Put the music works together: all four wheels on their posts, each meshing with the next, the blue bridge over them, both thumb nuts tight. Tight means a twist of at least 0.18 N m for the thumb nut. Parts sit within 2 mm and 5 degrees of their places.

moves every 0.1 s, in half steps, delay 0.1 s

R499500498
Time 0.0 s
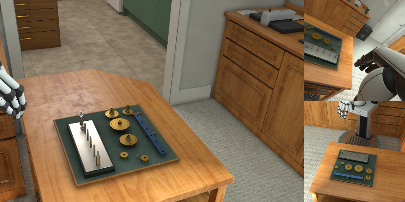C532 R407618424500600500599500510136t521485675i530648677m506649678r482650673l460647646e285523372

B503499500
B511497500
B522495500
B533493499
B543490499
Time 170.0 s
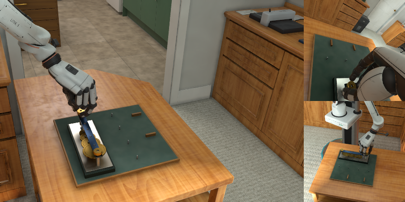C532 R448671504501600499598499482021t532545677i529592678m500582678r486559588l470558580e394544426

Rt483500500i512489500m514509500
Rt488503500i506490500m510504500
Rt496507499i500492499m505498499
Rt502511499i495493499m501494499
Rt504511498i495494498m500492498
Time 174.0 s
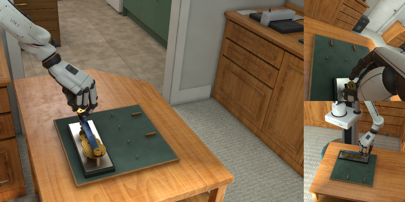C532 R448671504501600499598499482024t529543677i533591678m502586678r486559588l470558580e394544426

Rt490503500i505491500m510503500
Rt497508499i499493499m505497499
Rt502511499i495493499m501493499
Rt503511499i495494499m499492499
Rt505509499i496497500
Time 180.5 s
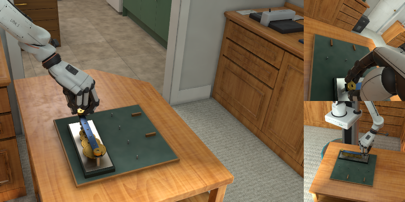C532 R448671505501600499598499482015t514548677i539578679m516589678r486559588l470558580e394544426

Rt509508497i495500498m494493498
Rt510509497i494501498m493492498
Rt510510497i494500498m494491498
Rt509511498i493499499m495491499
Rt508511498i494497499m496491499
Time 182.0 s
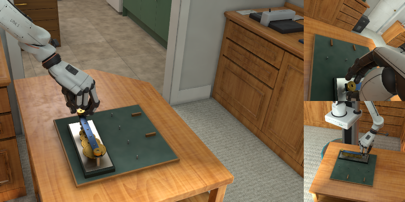C532 R448671505501600499598499482024t515543677i542583678m513593678r486559588l470558580e394544426

Rt503512499i494494499m500492499
Rt506509499i495496499m499493499
Ri496497499m498494499
Rt507508498i497498498m497494498
Rt508508497i496499498m495494498
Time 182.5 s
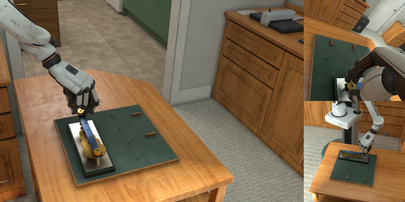C532 R448671505501600499598499482015t514548677i539580679m516588678r486559588l470558580e394544426

Rt509508497i494500498m494493498
Rt509509498i493500499m494492499
Rt509510498i493499499m495492499
Rt508510498i494498499m496492499
Rt506511497i495497498m497492498
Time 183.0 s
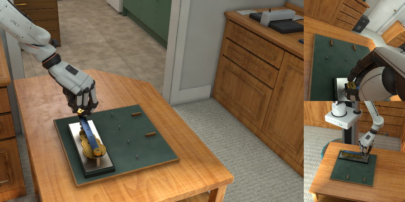C532 R448671504501600499598499482017t524547677i532586679m508583678r486559588l470558580e394544426

Rt504501499i497501499m497498500
Rt504498500i500504500m496501501
Rt503496500i501504500m496503501
Rt499496500i505502500m499506500
Rt491496500i509497500m505509500
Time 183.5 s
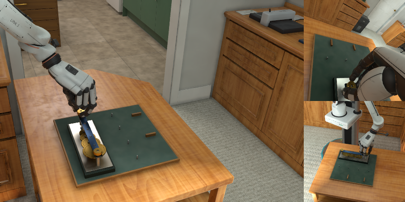C532 R448671505501600499598499482019t531546677i528591678m501581678r486559588l470558580e394544426

Rt484498500i512492500m511510500
Rt483500500i511489500m513508500
Rt490503500i505491500m510503500
Rt497508499i499493499m505497499
Rt503511499i495494499m501493499
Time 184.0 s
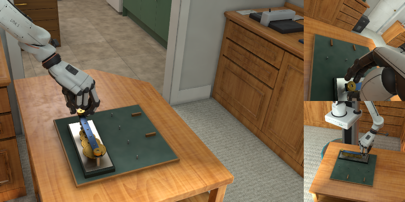C532 R448671505501600499598499482023t513543677i543582678m515593678r486559588l470558580e394544426

Rt503511498i495494498m499492498
Rt505508499i497497500
Rt506507498i497499499m498494498
Rt508507498i496500499m496494498
Rt509508498i495501499m494493499
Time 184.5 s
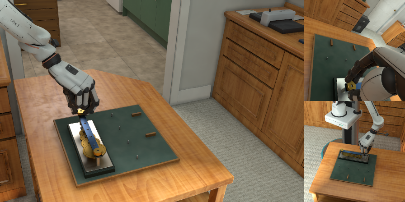C532 R448671505501600499598499482014t514548677i539579678m516589678r486559588l470558580e394544426

Rt510508498i494500499m493492499
Rt510509498i493500499m494491499
Rt509510497i493499498m495491498
R499500498t507511497i494498498m497491498
Rt505511497m498492498
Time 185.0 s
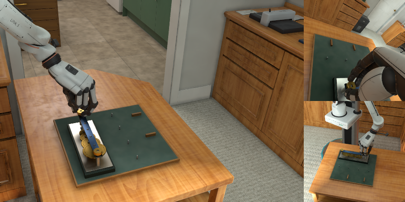C532 R448671504501600499598499482017t525547677i531587679m507583678r486559588l470558580e394544426

Rt504499500i499503500m497499500
Rt503497500i501505500m495502500
Rt501496500i503504500m497504500
Rt494496500i507500500m502507500
Rt487497500i511494500m509509500
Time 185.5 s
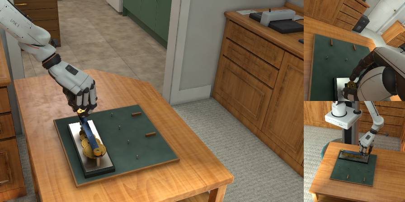C532 R448671504501600499598499482021t532545677i529592678m500582678r486559588l470558580e394544426

Rt483499500i512489500m513509500
Rt486502500i508490500m512505500
Rt494506499i502492499m507500499
Rt500510499i496493499m502494499
Rt504512498i494494499m499492499
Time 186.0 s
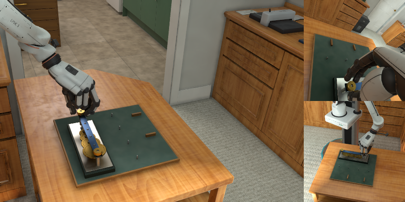C532 R448671504501600499598499482021t513545677i543581678m516592678r486559588l470558580e394544426

Rt505509499i496497499m499493499
Rt506508499i497498499
Rt507508498i497499499m497493498
Rt508508498i495500499m495493498
Rt510508498i494500499m493492499
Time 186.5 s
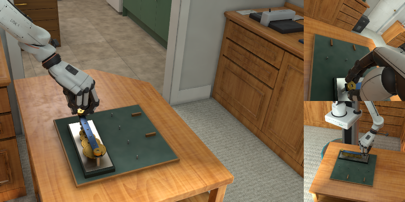C532 R448671504501600499598499482016t515548677i539580678m516589678r486559588l470558580e394544426

Rt510509497i493500498m493491498
Rt510510497i493499498m494490498
Rt508511497i494497498m496491498
Rt506511498i496496499m498492499
Rt504501500i498501500m497499501
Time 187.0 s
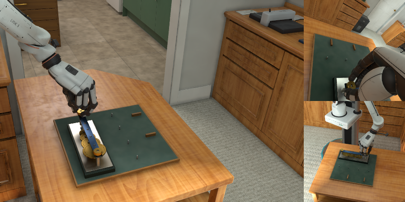C532 R448671504501600499598499482017t526547677i529588678m506581677r486559588l470558580e394544426

Rt504498500i501503500m495502501
Rt503497499i502503499m496504500
Rt498496500i506501500m500506500
Rt490496500i510496500m507509500
Rt483498500i512491500m512510500
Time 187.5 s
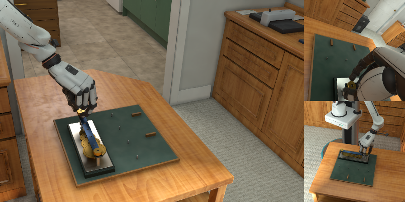C532 R448671505501600499598499482022t531545677i530592678m501583678r486559588l470558580e394544426

Rt484500500i510489500m513508500
Rt491504499i504491499m508502499
Rt499508499i498493499m504496499
Rt503512499i494494499m500492499
Rt505510499m499492499
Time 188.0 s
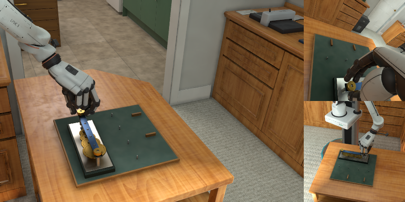C532 R448671504501600499598499482018t513546676i542579678m516592677r486559588l470558580e394544426

Rt505508499i496497499
Rt507508498i496498498m498494498
Rt508508498i496499498m496494498
Rt509508498i495499499m494493499
Rt509509498i494499499m494492499
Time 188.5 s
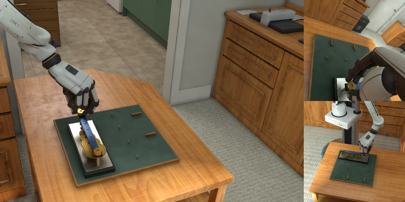C532 R448671504501600499598499482016t517547677i538582678m514588678r486559588l470558580e394544426

Rt509510498i493499499m494492499
Rt508510497i493498498m496492498
Rt506511497i494497498m497492498
Rt504501499i497501499m497498500
Rt503498500i499503500m496501501
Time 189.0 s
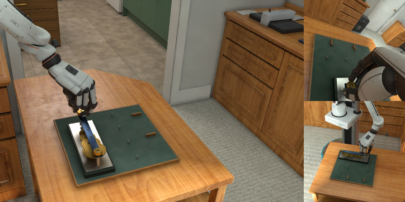C532 R448671504501600499598499482015t529548677i528588679m505580677r486559588l470558580e394544426

Rt503496500i501504500m495503501
Rt500496500i503502500m498505500
Rt493496500i508498500m504508500
Rt486497500i512493500m510510500
Rt483500500i512489500m513509500
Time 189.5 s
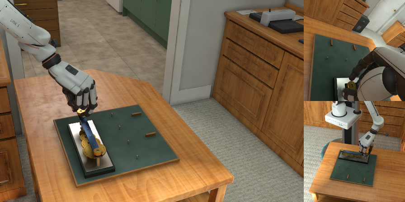C532 R448671504501600499598499482024t529543677i532591679m502585678r486559588l470558580e394544426

Rt488502500m510504500
Rt495507499i500492499m506498499
Rt502511499i495493499m502493499
Rt504512499i494494499m500492499
Rt505508499i496497499m499493499
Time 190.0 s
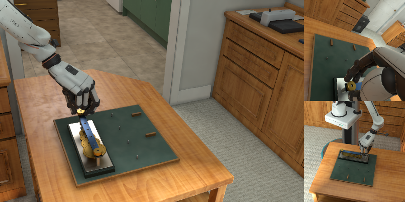C532 R448671504501600499598499482015t513548677i541578678m516590677r486559588l470558580e394544426

Rt506507499i497498499m498494499
Rt508507498i496499498m496494498
Rt509507497i495500498m495493498
Rt509508497i494500498m494492498
Rt509509498i494500499m494491499
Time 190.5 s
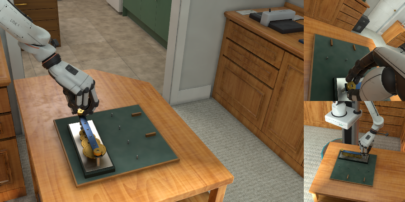C532 R448671504501600499598499482016t518548677i537582678m513587678r486559588l470558580e394544426

Rt509510498i493499499m495491499
Rt508511498i494498499m496491499
Ri495497498m498492498
Rt504500500i498502500m497499500
Rt504497500i501505500m495502500
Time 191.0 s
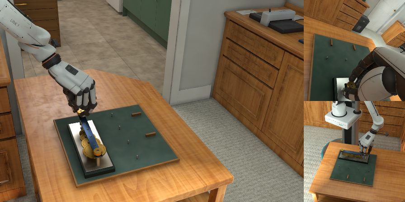C532 R448671504501600499598499482016t529547677i528588679m505580678r486559588l470558580e394544426

Rt502496500i503504500m496503500
Rt496496500i507501500m501506500
Rt488497500i511495500m508509500
Rt483499500i512490500m513510500
Rt485501499i509489499m512506499
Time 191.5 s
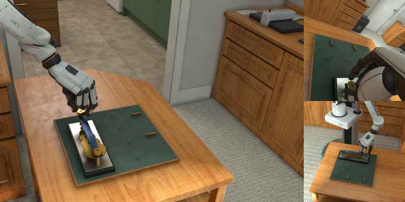C532 R448671504501600499598499482025t527543678i535591679m504587678r486559588l470558580e394544426

Rt492505499i502491499m508501499
Rt499509499i497493499m503495499
Rt503512498i494494499m500493499
Rt505509499i496497500m499493499
Rt506508499m498493499
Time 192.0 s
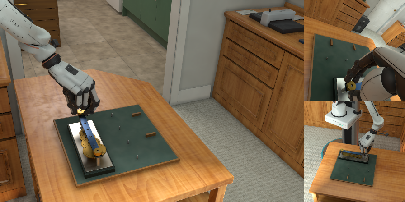C532 R448671504501600499598499482014t513548677i540578678m516590677r486559588l470558580e394544426

Rt507507499i497499499m497493499
Rt508507498i495500498m495493498
Rt509508498i494501499m494492498
Rt510509498i493500499m494491498
R499500498t510510497i493499498m495490498
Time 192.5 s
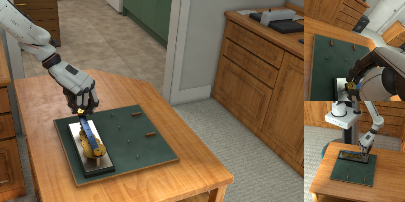C532 R448671504501600499598499482017t518547677i536583678m512587678r486559588l470558580e394544426

Rt509511497i494498498m496490498
Rt507512497i495497498m497491498
Rt504502500i498501500m497498500
Rt504499500i500503500m495501501
Rt504497500i501504500m495503501
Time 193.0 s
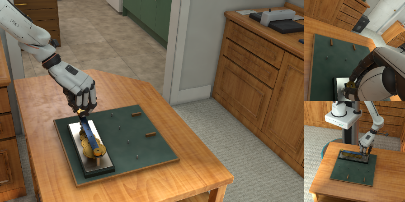C532 R448671504501600499598499482016t529547677i527589678m505580678r486559588l470558580e394544426

Rt499496499i504502499m498505500
Rt491496500i509497500m505508500
Rt484498500i513491500m512510500
Rt483500500i512489500m514508500
Rt490503499i506491499m510503499
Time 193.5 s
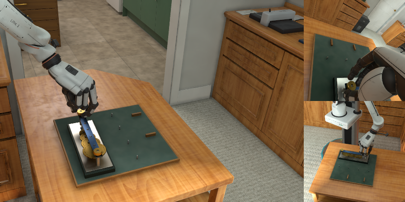C532 R448671505501600499598499482026t523542677i537589679m506589678r486559588l470558580e394544426

Rt497508499i499493499m505497499
Rt502511499i495494499m501493499
Rt503512499i494494499m499493499
Rt505509499i496497500m498493499
Rt507508498i496498499
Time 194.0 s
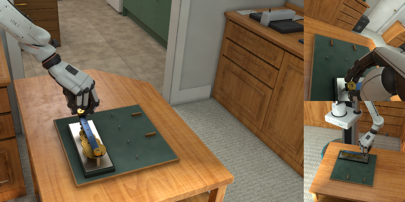C532 R448671505501600499598499482015t513548677i540579678m516589678r486559588l470558580e394544426

Rt508508498i496499499m496493498
Rt509508498i495500499m494492498
Rt510509498i494500499m493491498
Rt511510497i493499498m494491498
Rt510511497i493498498m495491498
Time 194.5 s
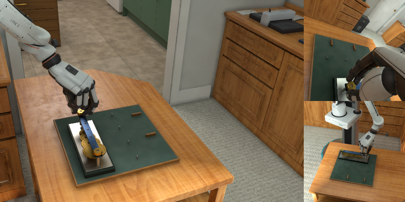C532 R448671505501600499598499482018t518546678i535584679m511587678r486559588l470558580e394544426

Rt509511497i494497498m496491498
Ri496496498m498492498
Rt506507498i498498498m498496499
Rt508501499i500502499m497501500
Rt509497500i501504500m495503500
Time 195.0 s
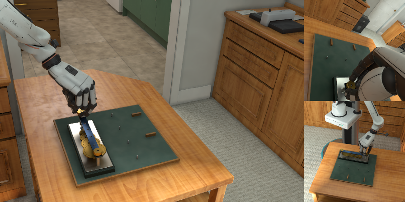C532 R448671504501600499598499482016t524547677i527589678m504580678r486559588l470558580e394544426

Rt505497500i503503501m497504501
Rt498496500i505501500m501505500
Rt493497500i507498500m504506500
Rt491498500i507496500m506506500
Rt501500500i499500500m499499500
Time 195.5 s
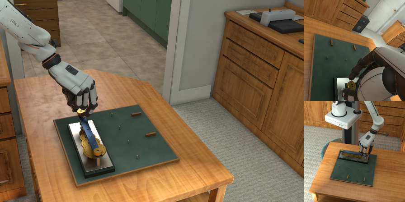C532 R448671504501600499598499482024t529543677i533591678m502586678r486559588l470558580e394544426

Rt499499500i498502500m501502500r500499502l500499501
Rt497498500m504505500r500498505l500498504
Rm505506500
Rt496502500i500499500m504500500l501499503
Rt499504499m501498499
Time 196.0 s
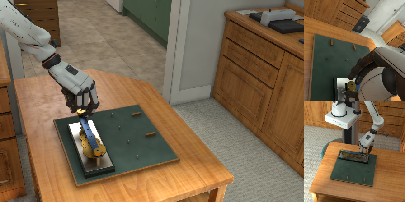C532 R448671504501600499598499482030t523541677i533592678m508592678r486557593l469556583e394544426

R499500498t500509498i500496499m500496499r500500498l501500499
Rt500506500i500495500m500496500r500500501l500500501
Rt500499501i500495500l500500501
Rt500497500i500496500m500496500l500500501
Ri500501500m500495500
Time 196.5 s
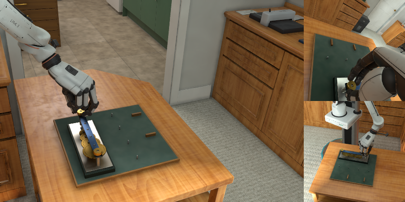C532 R448671505501600499598499482021t521546677i534588678m509587678r486557594l470555585e394544426

Rm500495500
Rt501510498i499495499m500497499r500500499l500500499
Rt502521495i499488497m499493496r500500496l501500496
Rt503532490i498483495m499487493
Rt502524492i498487496m499489495r500500496l501501496
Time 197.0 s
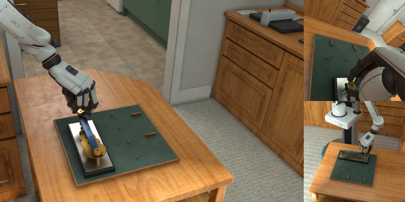C532 R448671504501600499598499482017t521547676i534586678m508584678r486557592l470555582e394544426

R499498498t503523493m500489495r500500496l501501496
R499498498500506500500t503524492i497486495r499500496
R499498498500516500500t503522492i498487495r499500496l500501497
R499498498500522500500r500501496l500501497
R499498498500526500500i498488496r500501496l500501497
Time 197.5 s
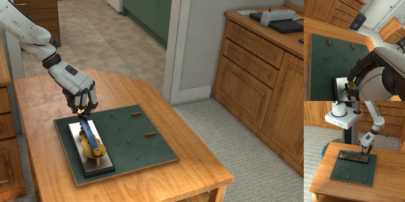C532 R448671504501600499597499475016t520548676i534585678m509585678r486557586l470557577e394545427

R500498500500528500500t505523493r500501496l500501497
R499498498500528500500t506526491i497487496m499487494l500501497
R499498498500528500500t506523493i497489497m499488495r499502498l500501498
R499498498500526500500t507527491i497487496m499486494r499502498
R499498498500526500500t508530489i497485494m499485493l500501499
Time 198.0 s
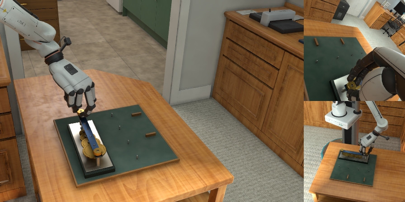C532 R448671505501600499587499450016t518548676i534585678m509585678r486559581l469559573e395550432

R499498498500524500500t509533487i497484493m499483492r500502499
R500498500500522500500i496484494r500502499
R500498500501520502500
R501498497501520502500t511532488
R501496497500520500500
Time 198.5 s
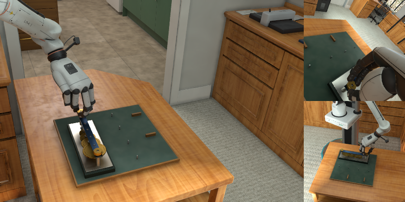C532 R448672505501600499574499433015t517549675i534585678m508584677r486561579l469560572e396555436

R500498500500520500500
R500498500500520500500
R501496497500520500500
R501498497500518500500t513532487i496483493
R501498497501516502500
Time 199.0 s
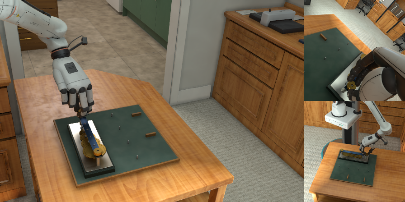C532 R448671505501600499561499421014t519549676i534584678m508584677r486561579l469560572e398560439

R499498498501512502500
R499498498500508500500
R499496498500506500500
R499496498500508500500
R499498496500508500500
